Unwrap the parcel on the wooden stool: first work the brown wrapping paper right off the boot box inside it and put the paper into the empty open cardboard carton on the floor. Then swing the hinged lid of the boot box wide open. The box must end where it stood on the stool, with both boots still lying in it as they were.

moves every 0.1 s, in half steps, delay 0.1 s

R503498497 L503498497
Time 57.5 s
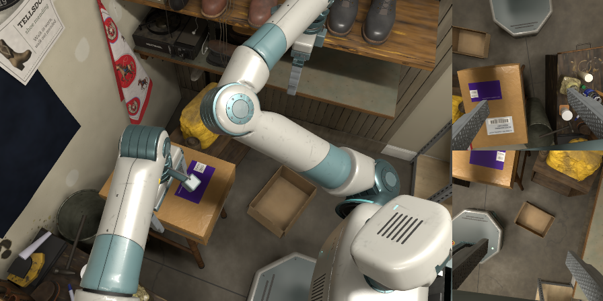C560 R549679415500600500534500594128e501629348 L464683319500600500466500406128e461628235

R503502497 L501502498
R503512497e497518500 L501512498e497518503
R501526498e497534500 L501528498e497534503
R501544498e497550500 L501544498e499548502
R501556498e494560500 L501558498e496558502
R501564498e494564500 L503562497e494562500
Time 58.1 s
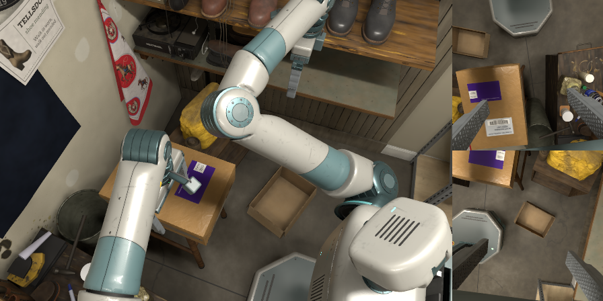C560 R549685415500600500534500594128e501635348 L464689319500600500466500406128e461635236

R501560498e494562500 L503560497e496562502
R503554497e496560499 L503554497e499560502
R503554497e496560499 L503554497e499560502
R503554497e497560500 L503554497e499560502
R501552498e497560500 L503554497e499558502
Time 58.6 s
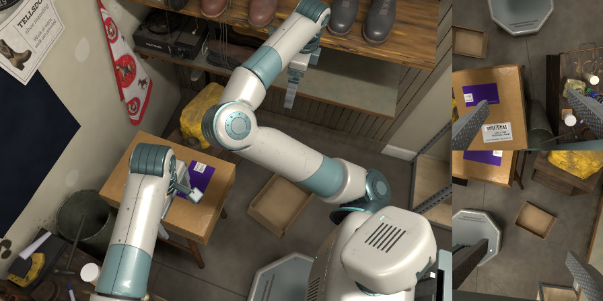C560 R549698415500600500534500594128e500647348 L464702319500600500466500406128e460647235

R501552498e497560500 L501554498e497558503
R501552498e497558500 L501552498e497558503
R503550497e498556499 L501550498e497556503
R503548497e498556499 L503548497e500554503
R503544497e500554497 L503544497e500554503
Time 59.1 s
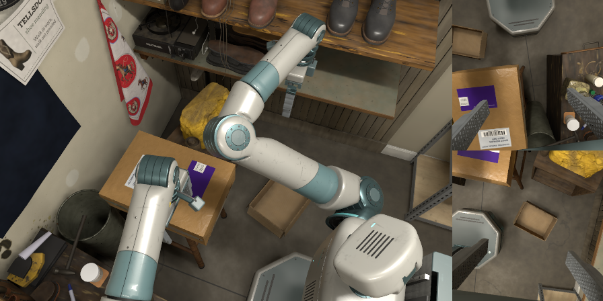C560 R549708415500600500534500594128e500658348 L464712319500600500466500406128e460658235

R501536498e501548498 L503536497e503548503
R501522498e501534498 L501522498
hold
hold
hold
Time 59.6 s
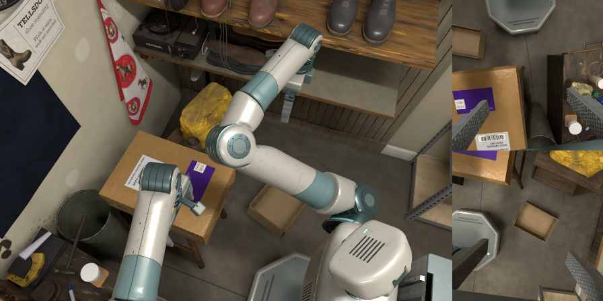C560 R548713415500600500534500594128e501664348 L464717319500600500466500406128e461663235

hold
hold
L505504504504500498490
L511510509509500492460
L517520520518498486500
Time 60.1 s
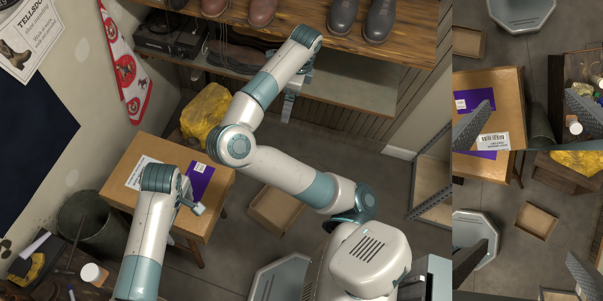C560 R549714415500600500534500594128e501664348 L465718320501600502466502406090e460664235

L523528531527498478475
L527536539532498472500
L531540543536498471495
L531540546538496469500
R503498497500500500489 L533540547537494466500e458582466
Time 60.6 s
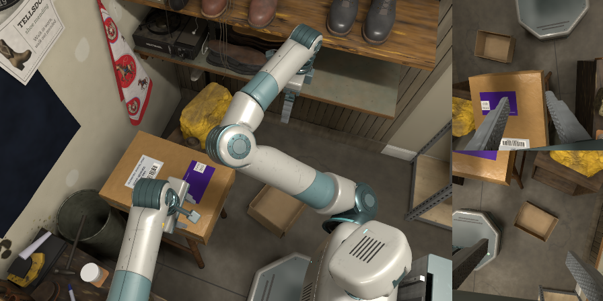C560 R548714415500600500534500594128e501664348 L470726328519596523470528409059e453677229

R504496495500498497500 L532538549537492466500
R505496491497496492460 L532538549537492466500
R508494485493490481463 L532538549537492466500
R511492478490486472460 L532538549537492466500
R514490472487482467460 L527536548536490465500
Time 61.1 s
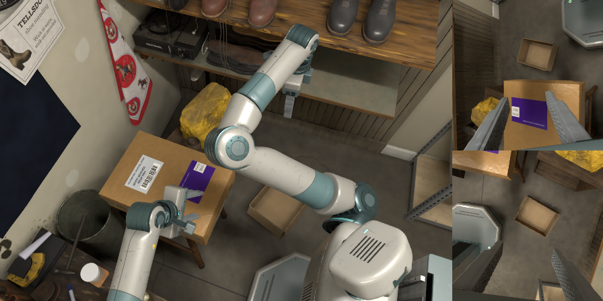C560 R550713413511599496528500596040e499666347 L477735340539577550487558420059e445695223

R516488469485482463460 L529534546536488465500
R516486469485482460469 L528532544536486465500
R514484469483482459488e473544473 L530534545533486465500
R511484470482482457500e474546475 L528532544533484465500
R508482470479484457500 L528532544533482465500
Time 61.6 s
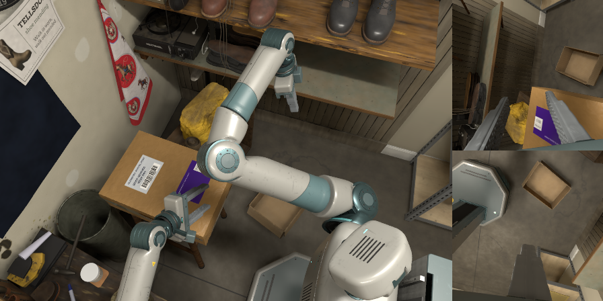C560 R552710407537592489517505598000e494674342 L482741348549554568509575434059e442718219

R505482470479486457500 L528532541533480465500e502610486
R504480471479488457500 L527532539533480465500
R502480470479488457500 L524530537530478465500
R502480470476490458500 L520528531528476466500
R498478469476492458500e479554482 L520528526526474467500
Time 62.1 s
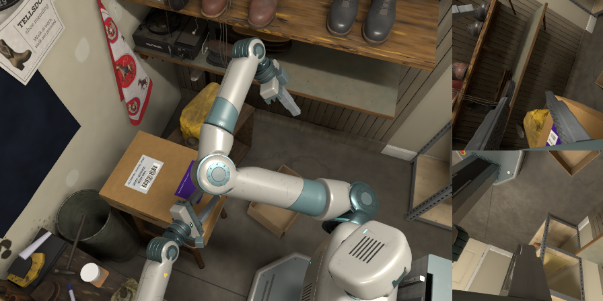C560 R552706401566572480511517598000e489685337 L487749357546522586539582458059e443739216

R498476469476496458500e482550487 L518528521526474467500
R495474469476498458500 L518528516526472467500
R494474468476500458500 L515528510523470467500
R489476467475502459500 L511528502521468467500
R489476464473506461500 L508526497519466466500e499502513
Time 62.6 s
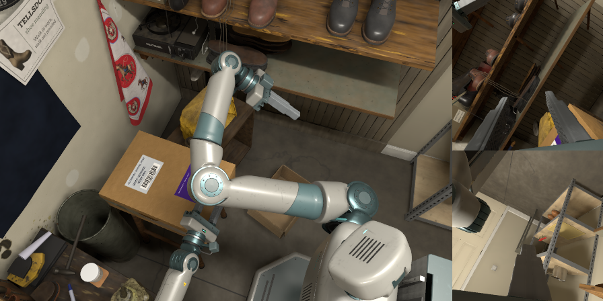C560 R550701394584545470517530594000e486696334 L490755360530498595564574482059e444745216

R486476461475512462500 L504528490516466466500e506532511
R483476456474516463500 L500530484515464468500e513556509
R478478452474522466500 L500532479512464468500
R477480450477526469500e491556511 L500532476511464470500
R477486456480526474500e491562519 L500530476507468474500
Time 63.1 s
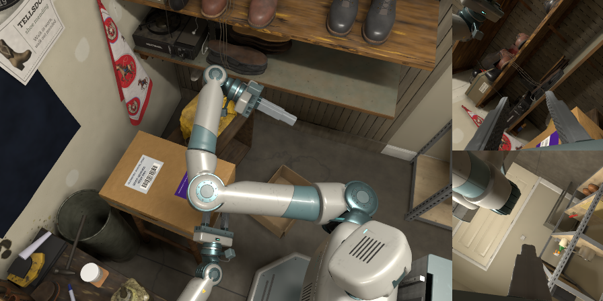C560 R547697386587519455535539585000e483706334 L490761357506485599580560504059e446754218

R478490462485524481500e493564520 L500524479504472477500
R478494467488522487500e494592534 L500520482503476481500
R478496470489522488500e500646558 L500520482503478481500
R477498472491522489500e513690586 L500522479503476479500
R480500480e518658574 L500526476503474476500
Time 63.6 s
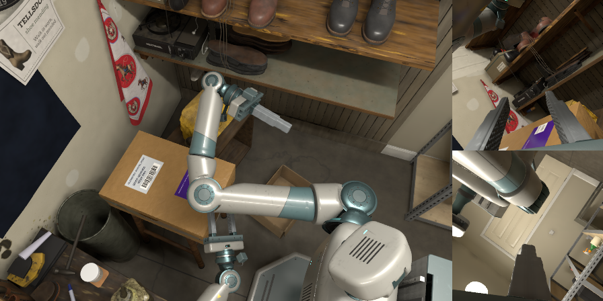C560 R541696379579504439554542573000e483728343 L489766352483483597586545523059e450766219

R488502487497508495500 L502522480502478480500
L502512486
hold
hold
hold
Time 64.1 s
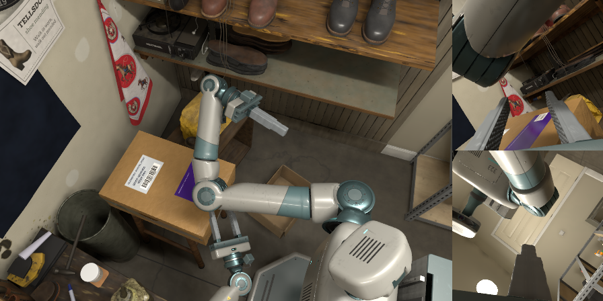C560 R540696377578502438556541572000e484740348 L489769350474484595587539530059e454773220

hold
hold
R504498498
R507496498 L504496498
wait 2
L503496500
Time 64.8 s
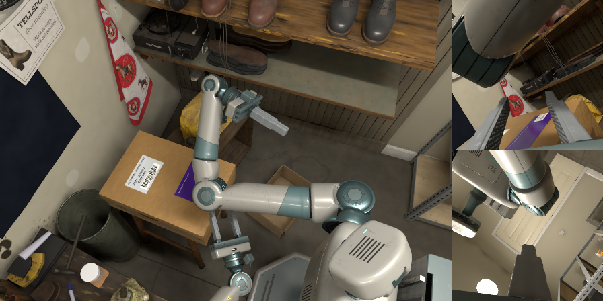C560 R540696377578502438556541572000e484740348 L489768350475484595587539530059e454773220

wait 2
L503502497500498497500
L502506491498494496500
L502514483496488489500
R501498498 L501522474495480482500
R498494496498502499500e503512508 L503530466493474475500
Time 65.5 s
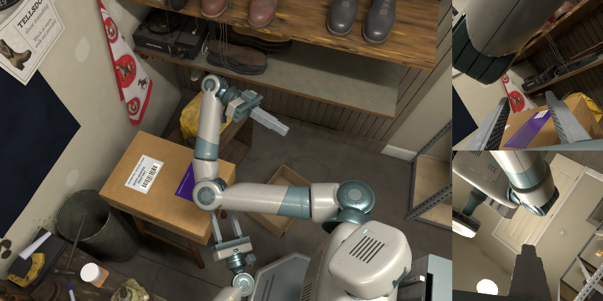C560 R540696377578502438556541572000e484740348 L489770348468487594587535534059e456777221

R492486493495506493500e505518512 L504536459493470472500
R483474485491512486500e510532522 L503540454492466469500
R473464479486520482500e513542527 L504542453491466468500
R458462472483528480500e518552537 L504542450492464466500
R447464467485534481500e523558544 L505544449491464468500
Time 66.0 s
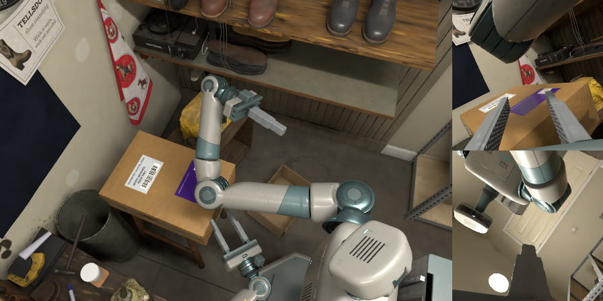C560 R535690374570489429568540561000e486746353 L490779338445504583583517554059e465791225

R431474461490540484500e534572562 L508546448489464467500
R421486457495546488500e547582583 L508546448489464467500
R412500458501548493500e559586600 L508548451491466468500e579572522
R409512458507548498500e568578605 L507552458492466469500e591580511
R408522459513548503500e571566607 L504558469494470476500e600578495
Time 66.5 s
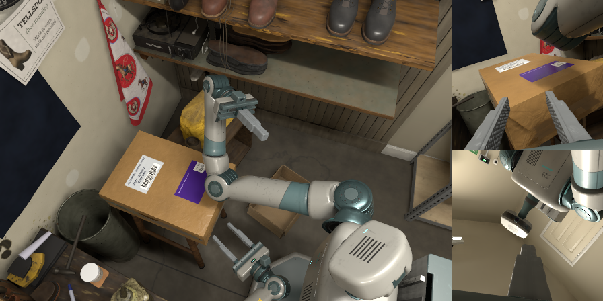C560 R520688366547484413584537539000e495761369 L491788329431522569571504570059e481806230

R407532461517546505500e572552603 L500566482496474480500e602574483
R407542466522544508500e572538600 L497578497496478489500e604568472
R407550472525540511500e570526593 L494586510500482494500e590554473
R411558477529538515500e565514589 L494584516498486499500e564536479
R415562481532534518500e561504582 L493576517500490500500
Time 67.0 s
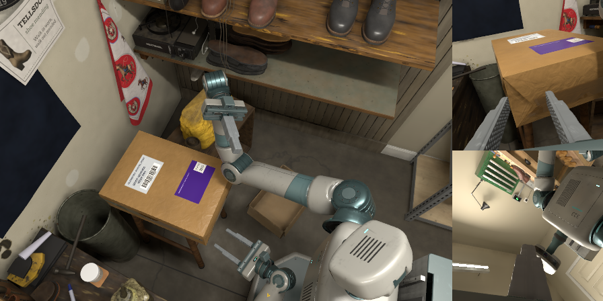C560 R501697360520500402590538519000e509769388 L490804329423530557559500581059e500819226

R417568486535530518500e557496577 L495556514500492500500
R420572491537528519500e556492573 L498538509
R423574497538524520500e556486570
R426576502538522523500e554480569 L500508500
R428580509541518523500e554474566
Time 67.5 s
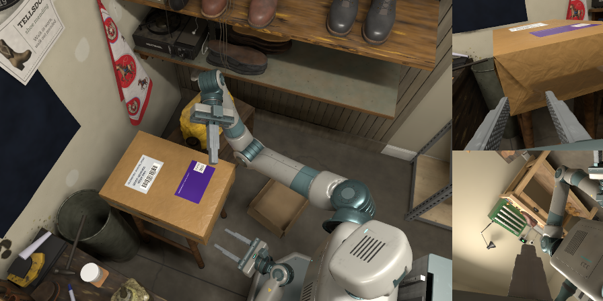C560 R484712359501526403587547513000e521767403 L489812331421530554556500583059e503820226

R430582513543514524500e551470563
R433582516544510525500e549466559
R436582518544508525500e549464556
R441582522544504525500e547462552
R444582528543502524500e544458550
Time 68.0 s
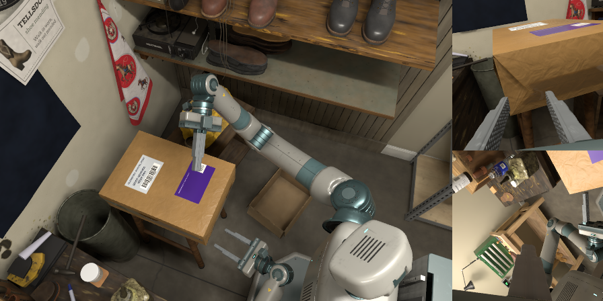C560 R470729362488552416580556523000e531761415 L489813331421530554556500583059e503820225

R447580530543498524500e540454546
R448580532543496524500e537454540
R453578533543494524500e532452536
R456578535543492524500e530456532
R459576538542488521500e515468519
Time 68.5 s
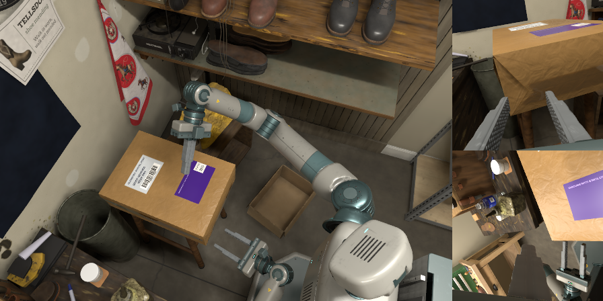C560 R459748370479574436568558545000e538751423 L489813331421530554556500583059e503820225

R460574539542486521500
R461572538542484518500
R463570539542482518500
R466570539542480518500
R467568540541478517500
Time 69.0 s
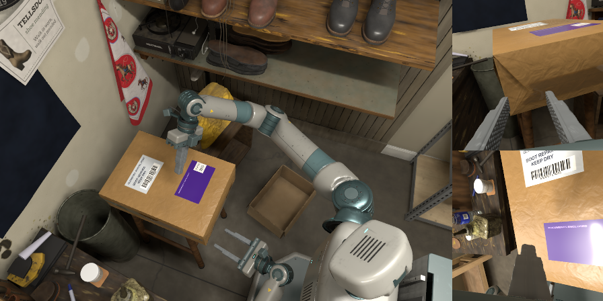C560 R451762378475586455554551567000e538749424 L489813331421530554556500583059e503820225

R469566542542476516500
R472562542541476514500
R474558539538476512500
R477552536535478509500
R483540528527482508500
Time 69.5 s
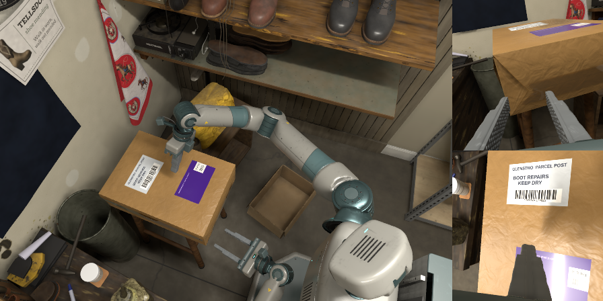C560 R445776387473593476535533588000e537750423 L489813331421530554556500583059e503820225

R490526518519488506500
R495512509
R497504503506498502500
hold
hold
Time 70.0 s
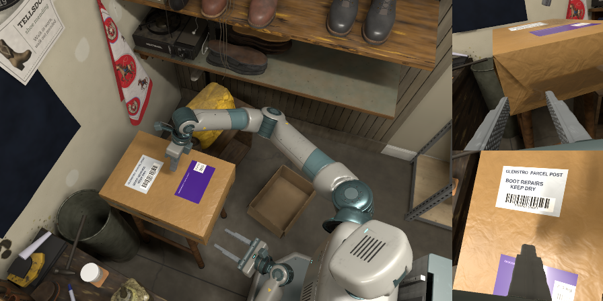C560 R443779389472594481531528591000e537751423 L489813331421530554556500583059e503820225

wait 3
L500498497
R501496496
hold
L500498497
R500498497
hold
hold
R500528497 L490500505
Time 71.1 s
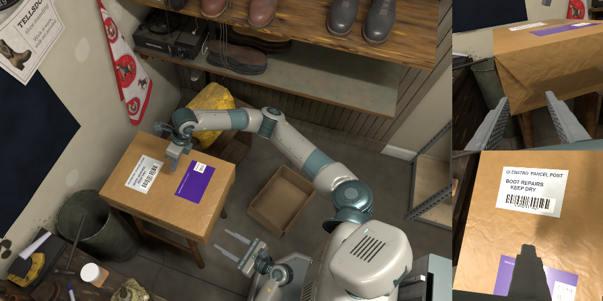C560 R443779389471594481531528591000e537751423 L489813331421530554556500583059e503820225

R498556499 L478500513
R497578500 L470500519
R496578499 L467498522
R498566499 L467498522
R500548497 L469498520
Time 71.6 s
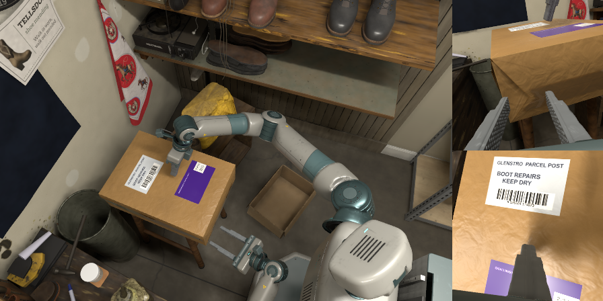C560 R442792389472594481531528591000e539757422 L483813335421530554556500583059e500819227

R501528498 L471498517
R501520496 L478500516
L487500518
R501520496 L497500521
L501500530
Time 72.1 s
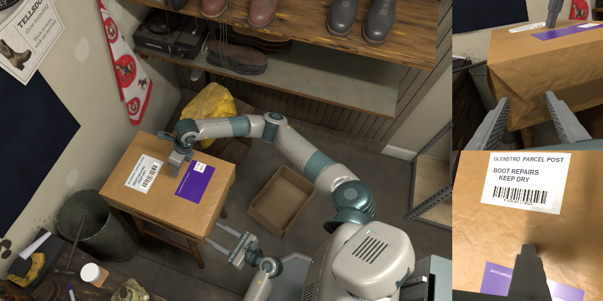C560 R442793389470594482531527591000e540758422 L480813338420529552555500584061e499818229

L502500534
L504500535
L507500535
L505502531501508498507
R505520488 L503502527501512498500
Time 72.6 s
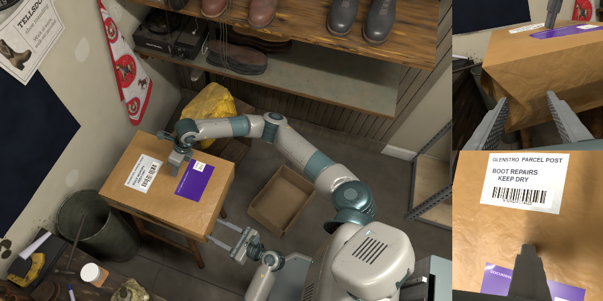C560 R442793390470594483531527591000e540757422 L481812341418529550552501585063e502818235

L505502518501524498500
L509502514501538498500
L514500499501546498500
R506520487 L518500495501552498500
L521502494500554497500
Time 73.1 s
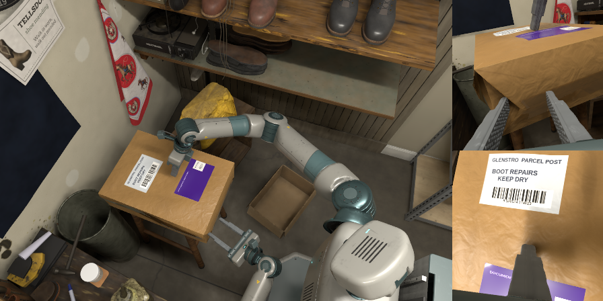C560 R442793390470594483531527591000e540757422 L484813342433529569572500569060e493815225

L521500492498554499507
L516500490498554499500
L512498489500552500505
L508498491500552500500
L505498494500550500497
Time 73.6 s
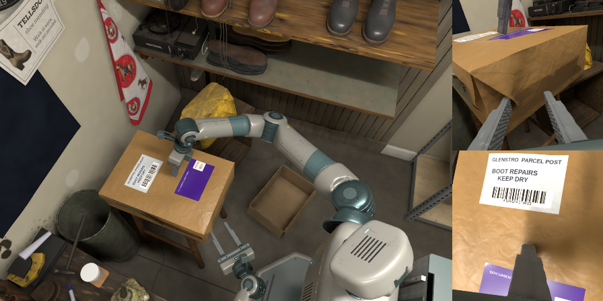C560 R442793390470594483531527591000e540757422 L487813341460529587591500542054e477802207

L505498494500550500500
L504498493500550500496
L504498495500546500500
L505498504500538500494
L505498515500528497500
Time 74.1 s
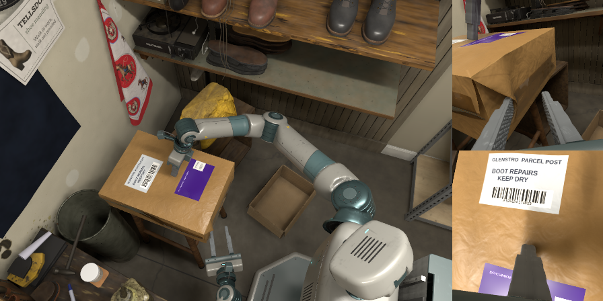C560 R442793390470594483531527591000e540757422 L487813341489529595599501511042e464785198

L506498527498520499496
R503520487 L508498534500516500500
L508498536500514500497
L509498535500516500500
L509500535500516500494
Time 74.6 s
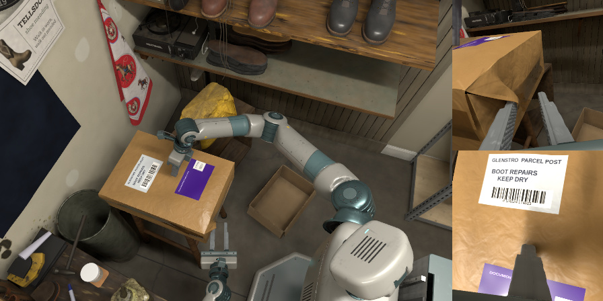C560 R442793390470594483532526591000e540757422 L488813347502529596600500498030e459779203

L508500531500516500500
L503502527500512500492
L494502522500508500500
L492502515498506499493
L488502514497504500500
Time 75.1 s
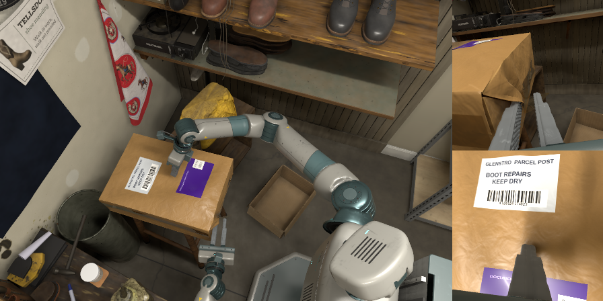C560 R442793390470594483531526591000e540757422 L489813350509529595600500491013e456776207

L489502512497504500495
L487502512499504502500
L488502511500504500495
L486502509
L486502509500502500500
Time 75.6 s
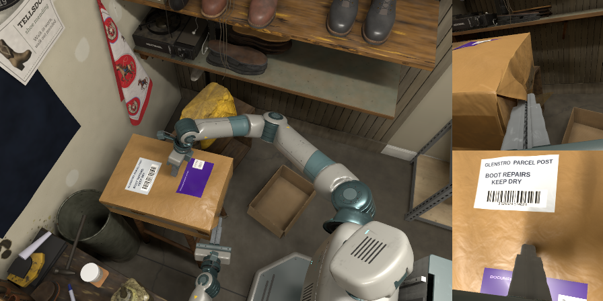C560 R442793390470594483531526591000e540757422 L487813350513529595599500486001e455773208

hold
hold
hold
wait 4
L488502508497496500500
hold
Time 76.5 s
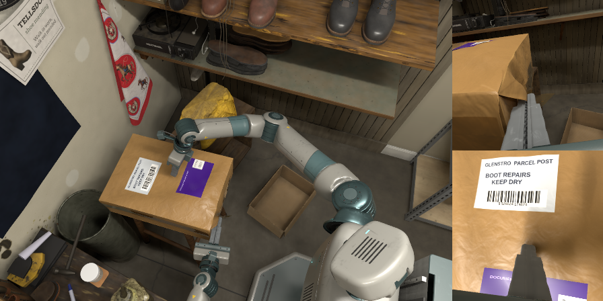C560 R442793390470594483531527591000e540757422 L487812351514528595599500485001e454773208

hold
hold
hold
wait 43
Le506514502
Le513524498
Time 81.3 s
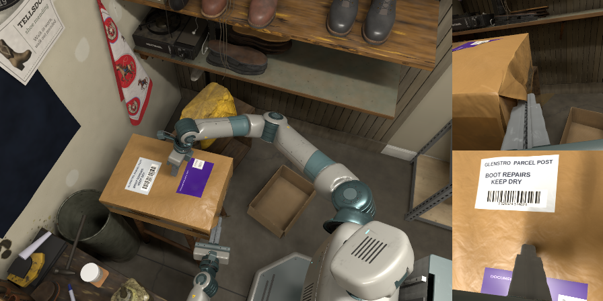C560 R442793390470594483531526591000e540757422 L487812351514529595599500485001e454772208

Le518532495
Le520534496
Le521534497
Le522536496
Le524536497
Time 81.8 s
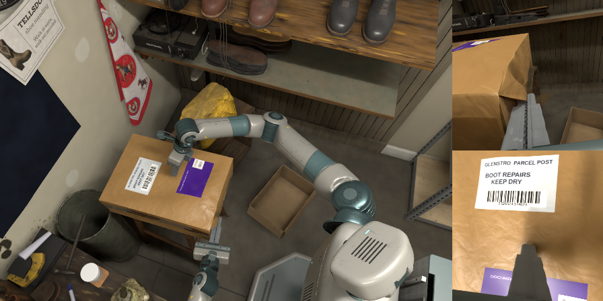C560 R442793390470594483531526591000e540757422 L487812351514529595599500485001e458779206

Le527538497
Le527538497
L492500506497496495500
L496496507493496486500
L502488507488494474500e483478517
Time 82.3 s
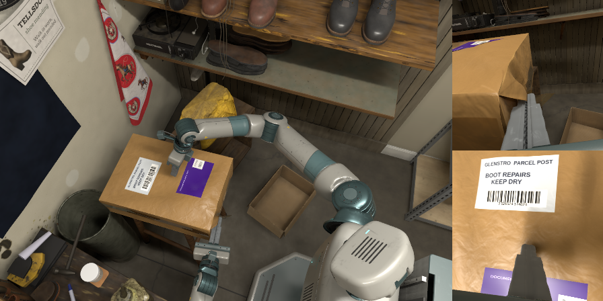C560 R442793390470594483531526591000e540757422 L487812351514529595599498486001e462784204

L508478507486494464500e472462520
L513472506484494457500
L517466505484496454500
L521464503486496453500
L521464500486496453500
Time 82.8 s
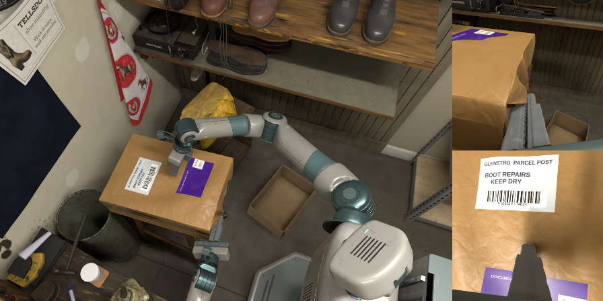C560 R442793390470594483531527591000e540757422 L489809351519534592595471491001e457777207

L523470499483494453500
L523470499483494453500
L524470500483496453500e480466514
L524468500483496453500
L524468500483496453500e485474514
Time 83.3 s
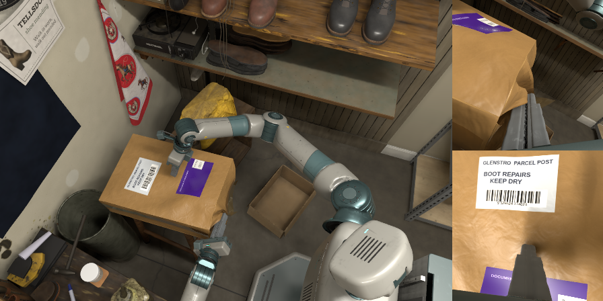C560 R442793390470594483531527591000e540757422 L494802351528537589579438500001e453770210

L524466500483496453500e487476512
L520462502486496456500e485470514
L513456503487496460500e481460515
L502446507491498465500e477448517
L492438512493500472500
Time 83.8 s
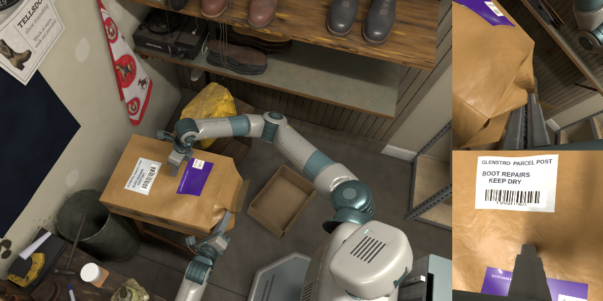C560 R442793390470594483531527591000e540757422 L497795351536536586558419509001e450764212

L484436512494500476500
L478434513493500478500
L474432512494500479500
L474432512494500479500
L474432512494498479500
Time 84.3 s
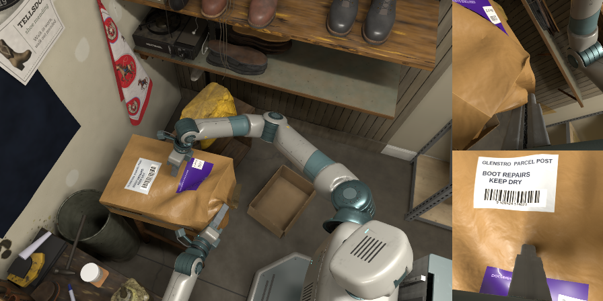C560 R442793390470594483531527591000e540757422 L493781355543534584543411514001e446755215

R505518488 L475432510494498479500e495486509
R504504495497494497500 L481442510490496481500e491470513
R505488504497488497500 L491454513488492484500e486448519
R503472521495486496500 L501466517484488488500e482424530
R503456540493492496500 L508474518480486493500e479400533
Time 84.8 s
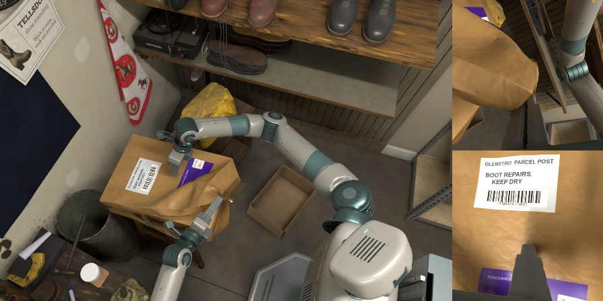C560 R442793391472594480527527592000e539756423 L489770358544534583530407522001e444747218

R503458561487506497500 L514478518478486494500e483390538
R503474575481522494500 L514480518477486496500e489390546
R503492585478534491500 L515482519477484496500
R501502584478536491500 L515482519476484495500
R501516562484528494500 L515482519476484495500
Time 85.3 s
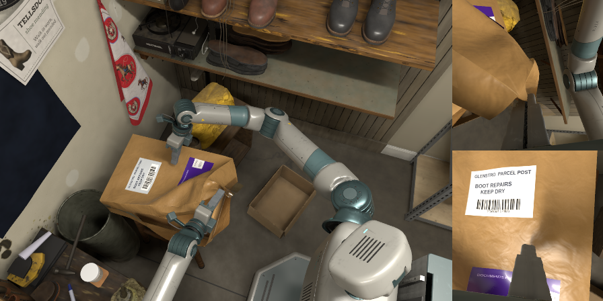C560 R442788406473592472541537583000e541752425 L492766362537545581524411539001e442724227

R501532535491518498500 L515482519476486495500
R501542514 L518482519477486496500
R500540506 L518480519479486497500
R502526501 L521478521482488500500
R503518500500500500500 L523476523483492504500
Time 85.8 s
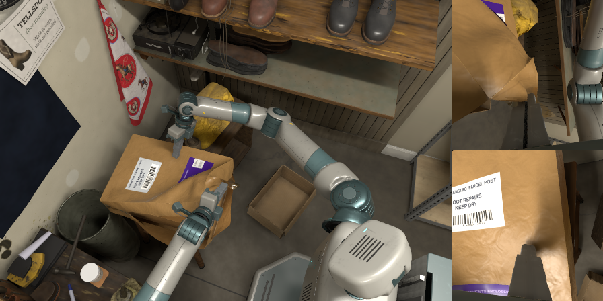C560 R442793411472591470547540578000e543755425 L495763366532556576517417554001e443711237

L523478525485494508500
L524478527484494510500
L527476527485494511500
L527474527485494511500
L529474525485494511500
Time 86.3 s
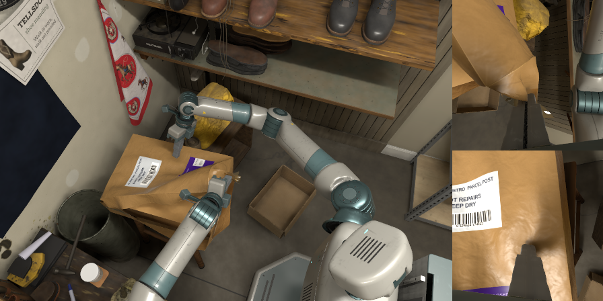C560 R442793411472591469547541578000e543755425 L499758372524567571518426564001e448700248

L526476525485494508500
L523476528489496506500
L522478530493498505500
L522478533e524476542
L523480534
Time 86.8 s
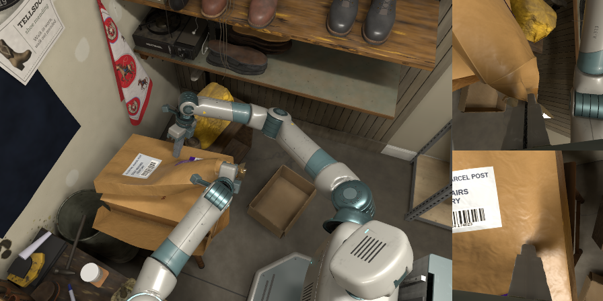C560 R442793411472591469547541578000e543755425 L504753378519573566520432570001e454691259

L522482530
L520486523500500500500
L512490513
hold
hold
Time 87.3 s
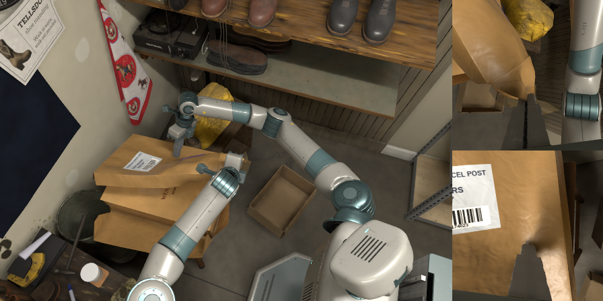C560 R442793412472591470547541578000e543755425 L507751383518573566520432570001e457689264

hold
hold
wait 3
R500514494501500498519 L501500496
R503496497 L501512487504502498500
R506482505503502497531 L497524476507502495500
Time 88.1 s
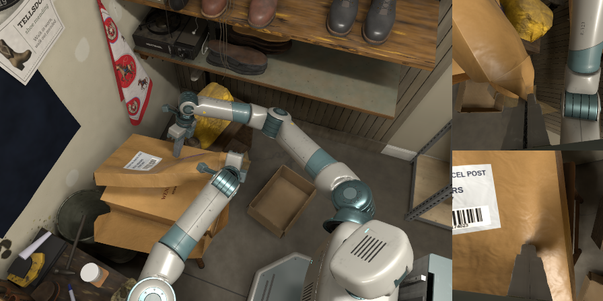C560 R442792411472591470547541578016e542754425 L507751382519573566520431570001e456689263

R503472508507504498500e490490499 L496542465512504492500
R501470508512506495520 L496552456514506491500
R490470499522508493500 L495556448516508490500
R480482493533512489519 L496558444518508489500
R474494488539514486500 L496560444518508489500
